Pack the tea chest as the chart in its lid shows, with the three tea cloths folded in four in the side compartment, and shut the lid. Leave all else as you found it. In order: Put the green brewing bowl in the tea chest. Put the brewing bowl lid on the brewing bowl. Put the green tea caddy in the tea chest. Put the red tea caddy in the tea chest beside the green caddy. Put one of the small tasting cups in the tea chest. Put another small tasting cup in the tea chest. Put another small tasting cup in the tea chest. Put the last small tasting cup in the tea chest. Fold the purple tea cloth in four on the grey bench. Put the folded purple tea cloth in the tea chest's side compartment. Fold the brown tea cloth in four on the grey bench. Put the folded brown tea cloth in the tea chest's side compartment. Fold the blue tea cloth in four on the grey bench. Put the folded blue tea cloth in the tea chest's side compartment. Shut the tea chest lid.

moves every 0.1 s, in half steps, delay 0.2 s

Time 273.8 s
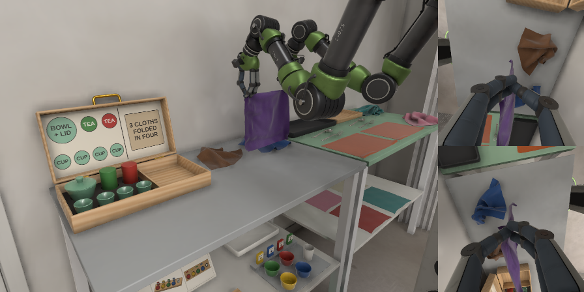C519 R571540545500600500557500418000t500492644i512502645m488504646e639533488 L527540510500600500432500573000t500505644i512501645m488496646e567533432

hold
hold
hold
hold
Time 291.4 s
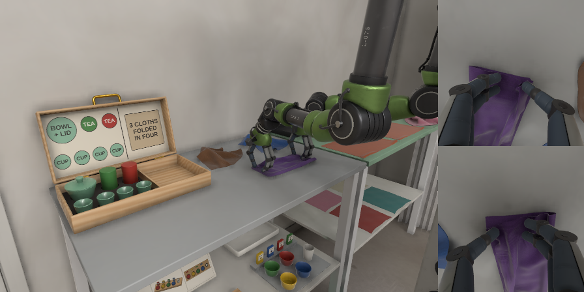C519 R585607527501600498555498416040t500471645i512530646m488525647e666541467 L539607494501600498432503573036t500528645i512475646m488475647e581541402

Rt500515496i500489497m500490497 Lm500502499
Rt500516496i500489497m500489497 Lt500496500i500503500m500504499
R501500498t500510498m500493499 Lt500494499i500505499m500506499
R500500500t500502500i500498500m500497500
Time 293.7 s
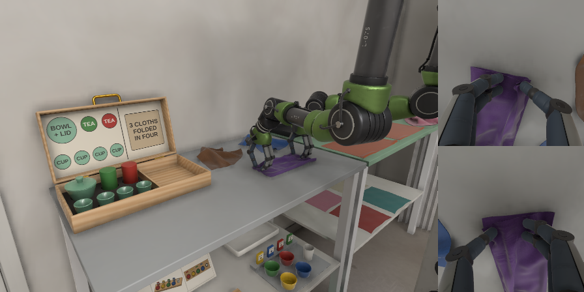C519 R585606528501600499555498417042t500467647i512528647m488525647e667541467 L539605494501600499433502574027t500524646i512479647m488480647e581541402

R508464503t500507498 L495464492502500501500t500502500
R508464505 L493466493
R508466505 L493466493
R510466506t500501500 L493466493
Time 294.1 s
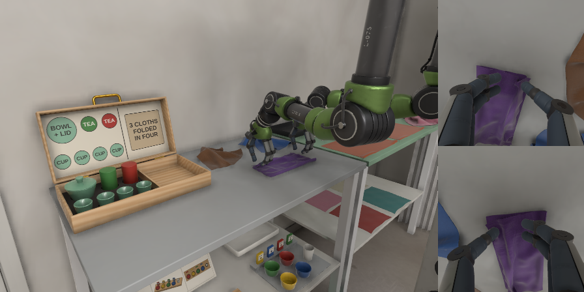C519 R586600528500600500555499417035t500473646i512525646m488525647e668541466 L538599493500600500433500574033t500526646i512475647m488475647e581541400

R508472505 L494472494
L496482495
R504490500
L499496497
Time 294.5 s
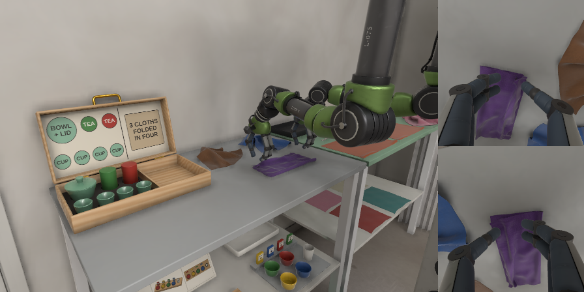C519 R587595529500600500555500417034t500474645i512525646m488525647e669541466 L537595493500600500433500574034t500526646i512475647m488475647e582541400

hold
L501498498
R501498498
R501488498e499490502 L501488498e499490502
R501472498e499472502 L501472498e499472502
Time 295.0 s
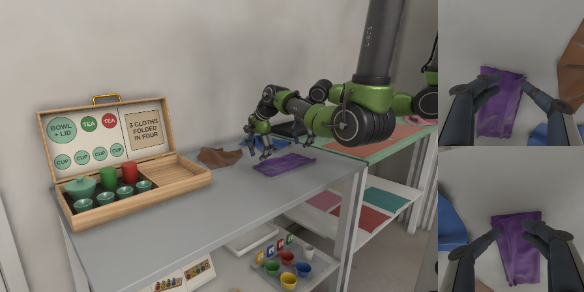C519 R588595529500600500555499417034t500474646i512525646m488525647e669541466 L536594492500600500433500574034t500526646i512475647m488475647e582541400

R501456498e499456502 L501454498e499456502
R501446498e499446502 L501446498e499446502
R501450498e499448502 L501450498e499448502
R501466498e499464502 L501466498e499464502
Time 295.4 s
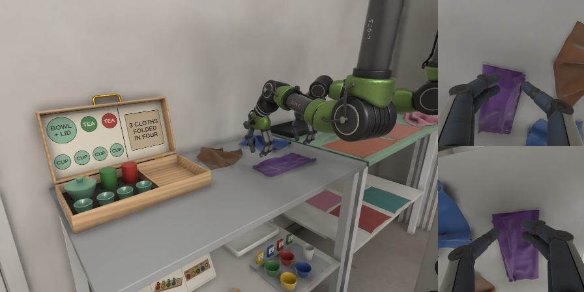C519 R588590529500600500555499417034t500474646i512525646m488525647e669538466 L536589492500600500433500574034t500526646i512475647m488475647e582538400

R501482498 L501482498
hold
hold
hold
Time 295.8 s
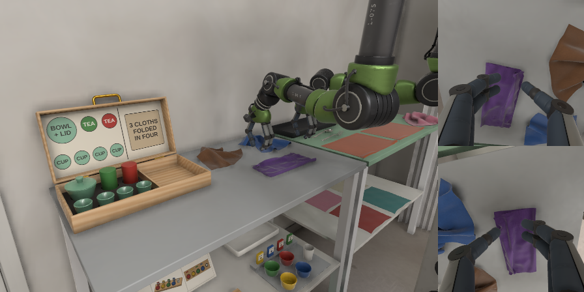C519 R588585529500600500555499417034t500474646i512525646m488525647e669531466 L536584492500600500433500574034t500526646i512475647m488475647e582531400

hold
R520492505500508500500 L511502502500486500500t500504500i500496500m500496500
R538486512500514500500 L519506507500474500500
R553482517500520500500 L526508511500462500500
R559480518500522500500 L528508515500458500500i500498500
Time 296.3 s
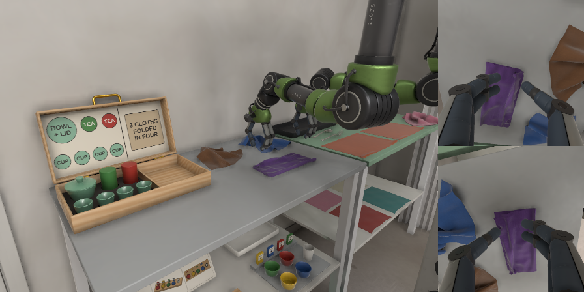C519 R589584530500600500554499416034t500474646i512525646m488525647e669531466 L537584492500600500430500572037t500528646i512474647m488473647e582531400

R561480519500522500500 L528508515500458500500
R560480521501522498500 L528508515500458500500
R560480521501522498500 L529510513500458500500
R560478521501522498500 L528510512500456500500
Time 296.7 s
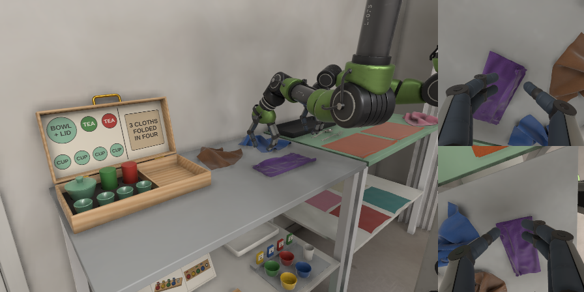C519 R598581533500600499544499410034t500474646i512525646m488525647e672531463 L541586495500600500416500554042t500530646i512471647m488471647e581531402

R561480519500524500500 L528510512500456500500
R561480519500524500500 L528510512500456500500
R560478521502524501500 L528510515500456500500
R559478518503522499500 L527510514500456500500
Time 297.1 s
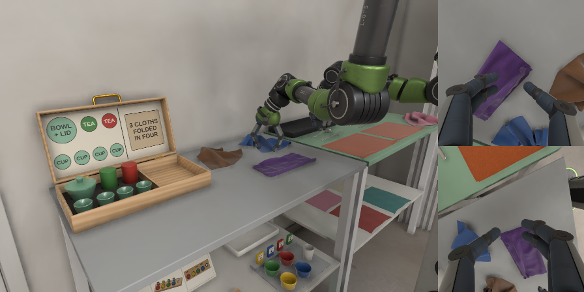C519 R607578536500600499532499405034t500474646i512525646m488525647e675531461 L545588497500600500405500533042t500530646i512471647m488471647e580531406

R560478516501522498500 L528510515500456500500
R560478514501524498500 L529512513500456500500
R561478512500526500500 L531516515500456500500
R561478507500528500500 L531518515500458500500
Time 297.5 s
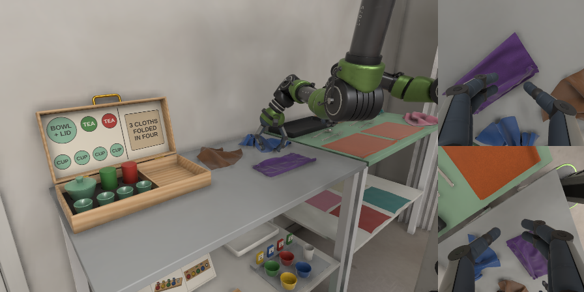C519 R617575540500600500519500402034t500474646i512525646m488525647e676531458 L550590500500600500400500509042t500530646i512471647m488471647e580530412

R561476505500530500500 L532520517499458497500
R562474503501530498500 L532520517499458497500
R561474500501530498500 L533520518499456497500
R561474500501530498500 L534522517501456498500
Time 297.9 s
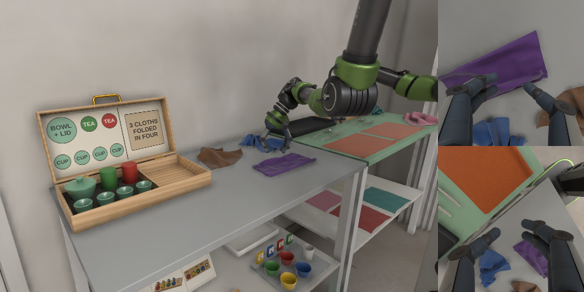C519 R627571541500600500504500400034t500474646i512525646m488525647e677530455 L555593503501600500401501485042t500530646i512471647m488471647e580529418

R562474499500530500500 L534522517501456498500
R562474499500530500500 L534522517501458498500
R561474500500530500500 L534522517499458497500
R558476498499530497500 L530520516499460497500
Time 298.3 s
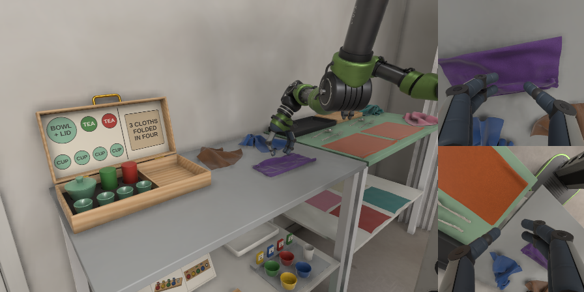C519 R638567542499600500485500401034t500474646i512525646m488525647e678530451 L561597506501600501409502458042t500530646i512471647m488471647e581526428

R542482498499522497500 L521514511501470498500
R523490498
hold
hold
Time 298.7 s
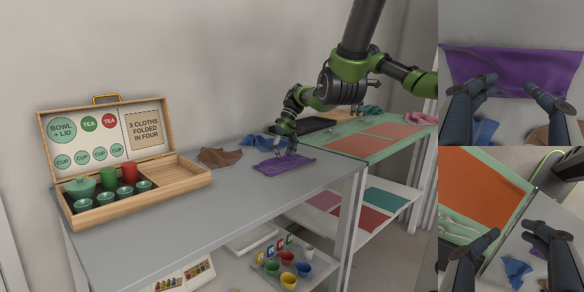C519 R645564542500600500473500404034t500474646i512525646m488525647e677529450 L565600509502600502418502443042t500530646i512471647m488471647e581524433

hold
hold
L500508500
L500516500
L498524499498500499500
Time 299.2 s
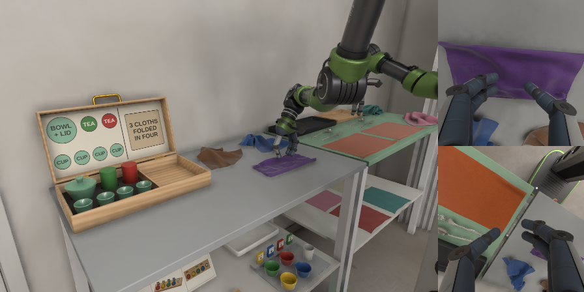C519 R646564542501600500472500404034t500474646i512525646m488525647e677529450 L565600509502600502419503442042t500530646i512471647m488471647e581524434

L498526499
L497526501
L497524501
hold
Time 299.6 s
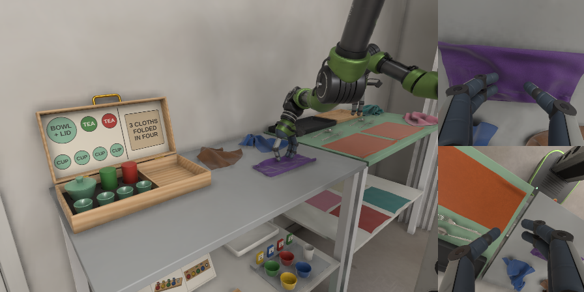C519 R646564542501600500472500404034t500474646i512525646m488525647e677530450 L565603509502600501419502442042t500530646i512471647m488471647e581523435

L499508497
L499502497
hold
hold
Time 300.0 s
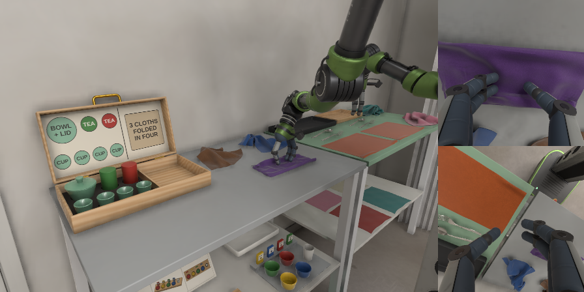C519 R645564542501600500472500404034t500474646i512525646m488525647e677530450 L565606509502600501419503442042t500530646i512471647m488471647e581523437

hold
L499500497
L499502497
L501504498
L501506498
L501506498
L501508498
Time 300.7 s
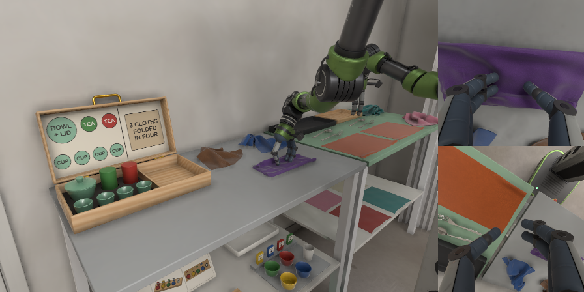C519 R646564542501600500472500404034t500474646i512525646m488525647e677529450 L564607509502600501419502442042t500530646i512471647m488471647e581523437

hold
L501506498
L501504498
hold
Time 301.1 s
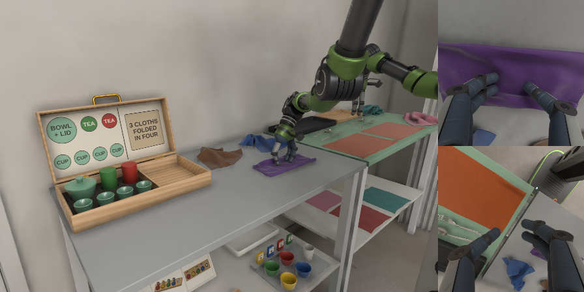C519 R646564542501600500472500404034t500474646i512525646m488525647e677529450 L564607509502600501419502442042t500530645i512471647m488471647e581522438

hold
Lt500497501i500504500m500505500
Lt500496500i500505500m500506500
Lt500495500i500505500
Lt500495500i500505500m500506500
Lt500495500i500505500m500506500
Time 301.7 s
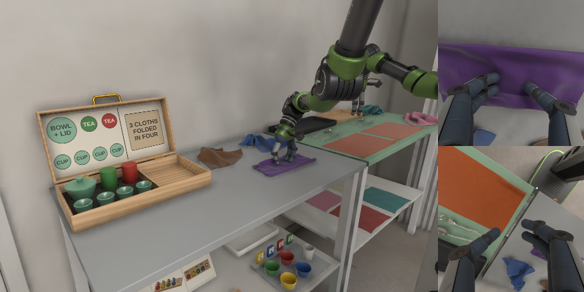C519 R646564542501600500472500404034t500474646i512525646m488525647e677530450 L564607509502600501419502442038t500529646i512473647m488474647e581522438

Li500505500m500506500
Lt500495500i500505500m500506500
Li500505500m500506499
Lt500496500i500505500m500506499
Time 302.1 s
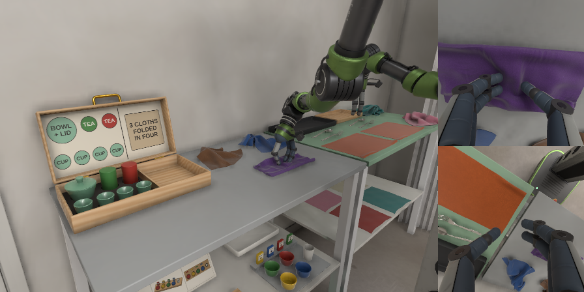C519 R646564542501600500472500404034t500474646i512525646m488525647e677530450 L564607509502600501419502442028t500525645i512479647m488480647e581522438

Lt500496501i500505500m500506500
Lt500496500i500505500m500505500
Lt500496500i500505500m500505500
Lt500495500i500506500m500506500
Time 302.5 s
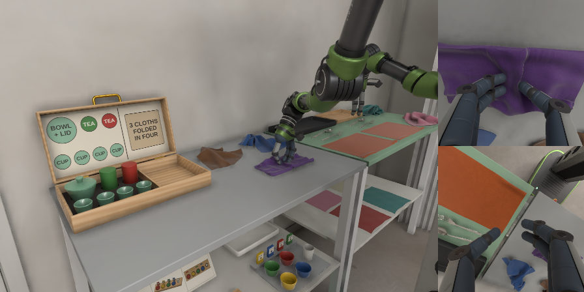C519 R646564542501600500472500404034t500474646i512525646m488525647e677530450 L564607509502600501419502442017t500520645i512485647m488486647e581522438

Li500506500
Lt500496501i500506500m500506500
L500504496t500501500i500506499m500507499
Li500507499m500507499
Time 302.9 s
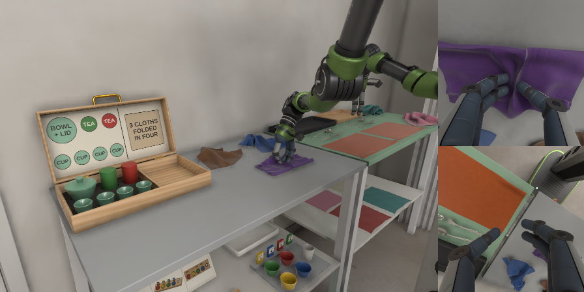C519 R646564542501600500472500404034t500474646i512525646m488525647e677530450 L565607509502600501419502442010t500517646i512490647m488490647e581522437

Li500506499m500507499
Li500505500
Li500505500
Lt500492497i500506497m500506497
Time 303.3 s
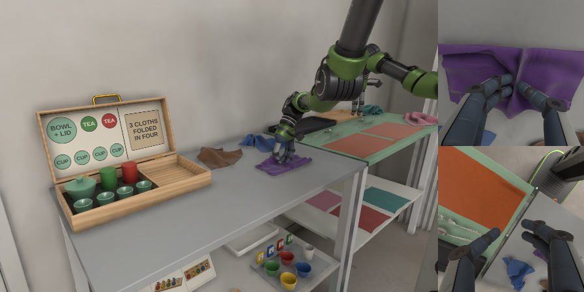C519 R646564542501600500472500404034t500474646i512525646m488525647e677530450 L565607509502600501419502442004t500517645i512495647m488496647e581522437

Lt500483493i500512493m500512493
L499506494t500476489i500516490m500517490
L499504497
hold
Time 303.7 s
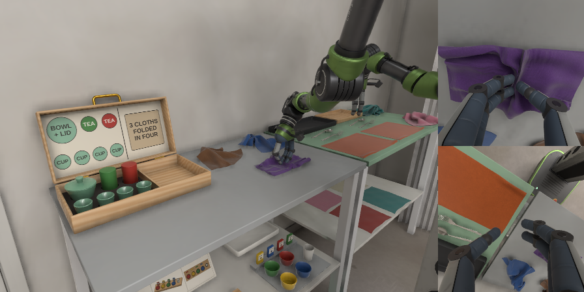C519 R646564542501600500472500404034t500474646i512525646m488525647e677530450 L565607509502600501419502442000t500516644i512498646m488500646e581522437

hold
hold
L499506497
hold
L499504497i500515492
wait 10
L500494496
L500482496500502500500
L500470496500504500500
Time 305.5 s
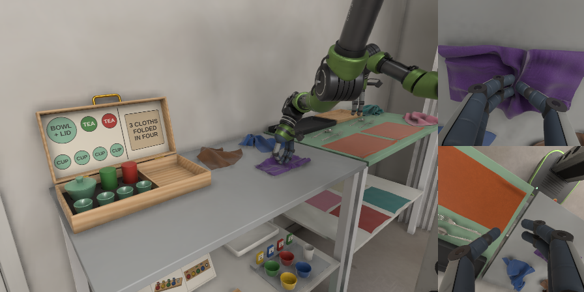C519 R646564542501600500472500404034t500474646i512525646m488525647e677530450 L564607509502600501419502442000t500515644i512498645m488500646e581523437

L501464498
L502462497499504502500
L501462498
L499460497499504502500
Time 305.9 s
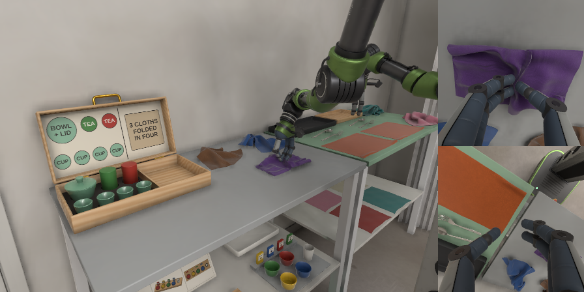C519 R645564542501600500472500404034t500474646i512525646m488525647e677530450 L564603509502600501418502443000t500515644i512498645m488500646e581523435

L499462497499504502500
L499462497499504502500
L499464497501504503500
L499474497
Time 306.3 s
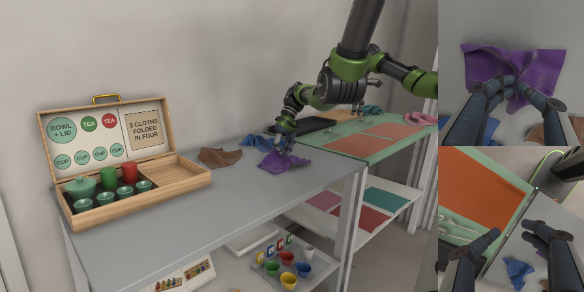C519 R646564542501600500472500404034t500474646i512525646m488525647e677530450 L565597509501600500416501445000t500515644i512498645m488500646e581524434

hold
hold
L501496498
hold
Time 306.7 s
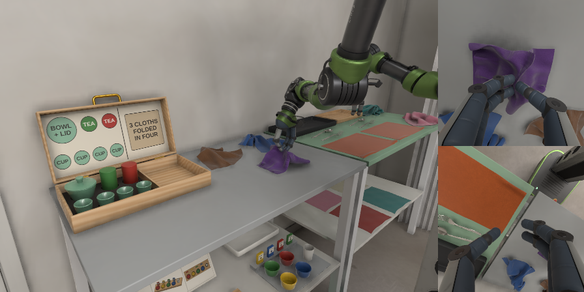C519 R646564542501600500472500404034t500474646i512525646m488525647e677530450 L565593509500600501416500446000t500515644i512498645m488500646e581525432

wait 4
L499480497500508500500
L498462499498514499500
L498446499498520499500
L496440500500524500500
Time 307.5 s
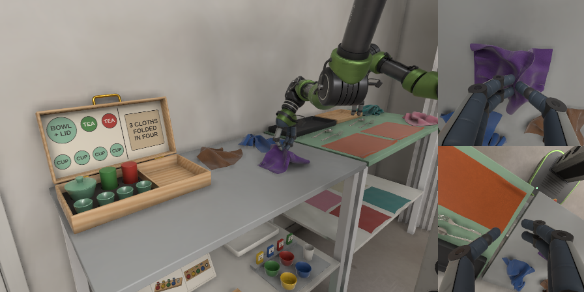C519 R646564542501600500472500404034t500474646i512525646m488525647e677530450 L564591509500600500414500449000t500515644i512498645m488500646e581525432

L493438500499528502500
L489440503499530502500
L485442505499534502500
L481444507500538500500
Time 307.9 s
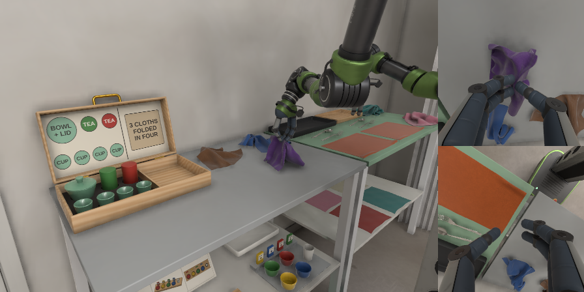C519 R646564542501600500472500404034t500474646i512525646m488525647e677530450 L564583509500600500408500460000t500515644i512498645m488500646e582525430

L474452507500540500500
L470460507500542500500
L465468507500544500500
L462474505502544501500
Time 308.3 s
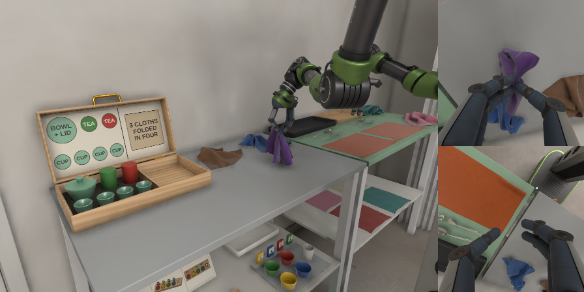C519 R646564542501600500472500404034t500474646i512525646m488525647e677530450 L561574511500600499402500479000t500514644i512498645m488500646e581526429

L459478505502544501500
L459478505502544501500
L461478506502544501500
L462478505500544500500
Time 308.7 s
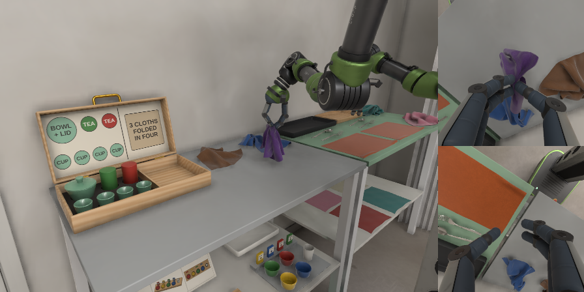C519 R645564542501600500472500404034t500474646i512525646m488525647e677530450 L554570512500600499400500507000t500514644i512498645m488500646e579527426

L461478506502544501500
L459480505502544501500
L459480505502544501500
L460480503502544501500
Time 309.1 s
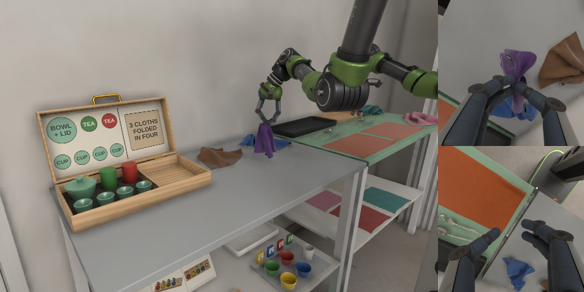C519 R645564542501600500472500404034t500474646i512525646m488525647e677530450 L548567513500600499404500528000t500514644i512498645m488500645e578527425

L460478503502544501500
L462478505502542501500
L472484504502530501500
hold
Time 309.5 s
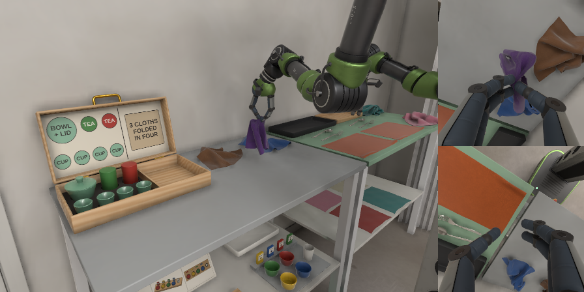C519 R645564542501600500472500404034t500474646i512525646m488525647e677530450 L542564515500600500414500551000t500514644i512498645m488500645e576527424

hold
hold
hold
hold
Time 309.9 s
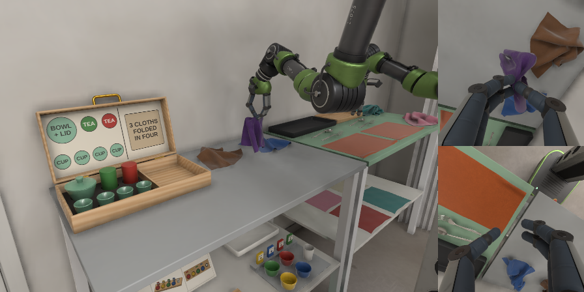C519 R645564542501600500472500404034t500474646i512525646m488525647e677530450 L539562515500600500419500559000t500514644i512498645m488500645e575527424

hold
hold
hold
hold
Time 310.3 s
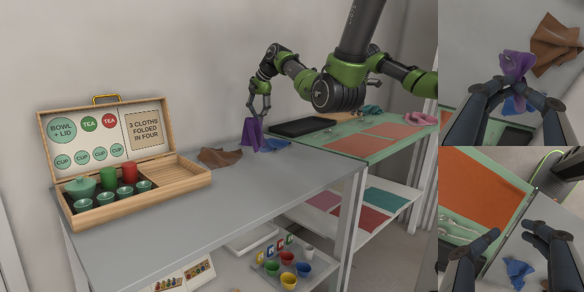C519 R645564542501600500472500404034t500474646i512525646m488525647e677530450 L539562515500600500419500559000t500514644i512498645m488500645e575527423

hold
hold
hold
hold
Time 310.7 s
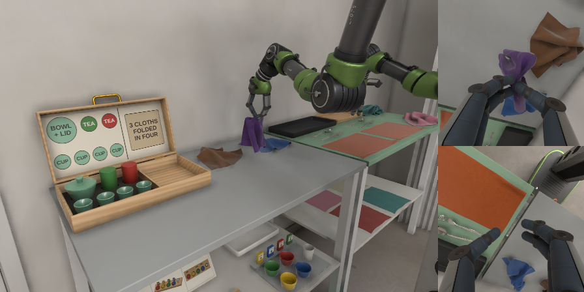C519 R645564542501600500472500404034t500474646i512525646m488525647e677530450 L539562515500600500419500559000t500514644i512498645m488500645e575527423

hold
hold
hold
hold
hold
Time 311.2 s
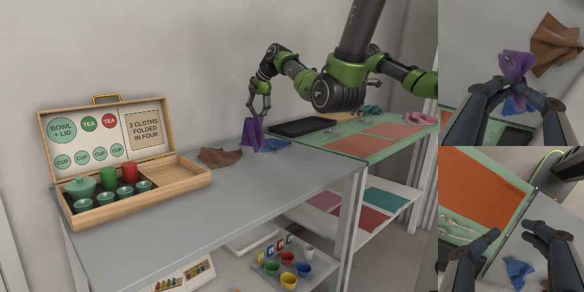C519 R645564542501600500472500404034t500474646i512525646m488525647e677530450 L539562515500600500419500559000t500514644i512498645m488500645e575527423

L499516497498510499500
L497532498497520501500
L495548497499528502500
L493552496500530500500
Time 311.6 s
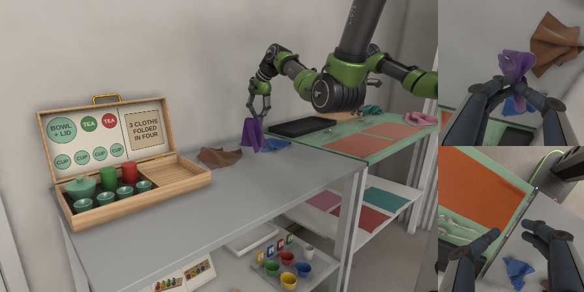C519 R645564542501600500472500404034t500474646i512525646m488525647e677530450 L539564515500600500421500561000t500514644i512498645m488500645e575527423

L496552491500528500500
L502550485500524500500
L509546478502518501500
L515542472503512499500
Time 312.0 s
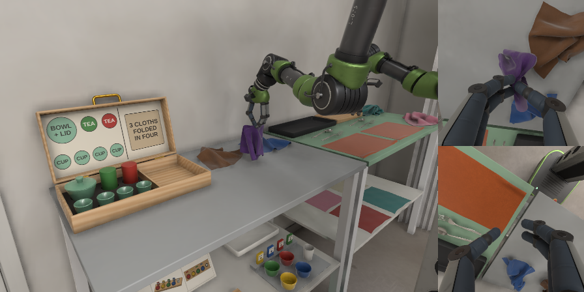C519 R645564542501600500472500404034t500474646i512525646m488525647e677530450 L538572515500600499432501573000t500514644i512498645m488500645e575528421

L518538467
L519538465500506500500
L520536463500504500500
L522534464
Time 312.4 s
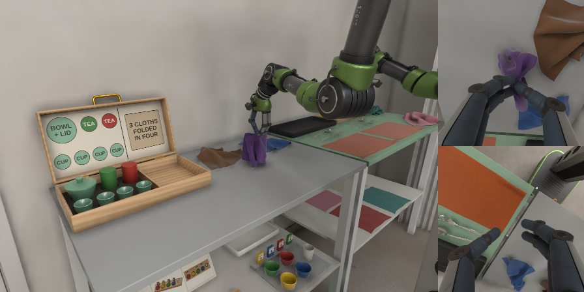C519 R645564542501600500472500404034t500474646i512525646m488525647e677530450 L540579511500600500437500577000t500514644i512498645m488500645e577529416

L524534461
L526532462
L527532460
L527530460
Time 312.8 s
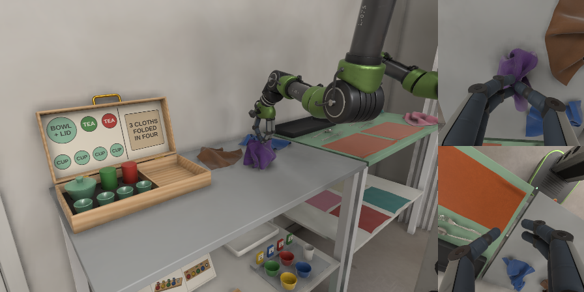C519 R645564542501600500472500404034t500474646i512525646m488525647e677530450 L544585505500600499438500578000t500514644i512498645m488500645e579530409

L524530461
L524530461
L526530462
L527532460
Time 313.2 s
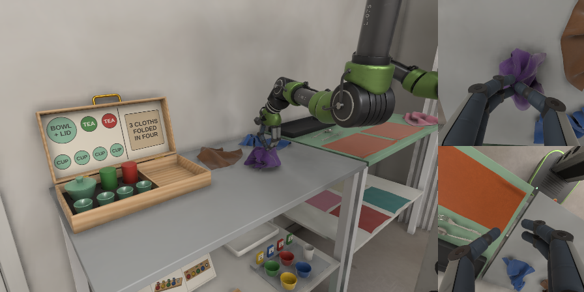C519 R645564542501600500472500404034t500474646i512525646m488525647e677530450 L548590498500600499438500578000t500514644i512498645m488500645e581531401

L527530460
L526528458
L528526459
L529526457
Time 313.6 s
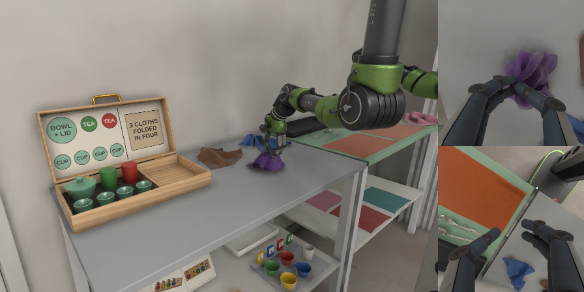C519 R645564542501600500472500404034t500474646i512525646m488525647e677530450 L552595493500600499438500578000t500514644i512498645m488500645e583531396

L528524459
L526524458
L528524459
L527522460
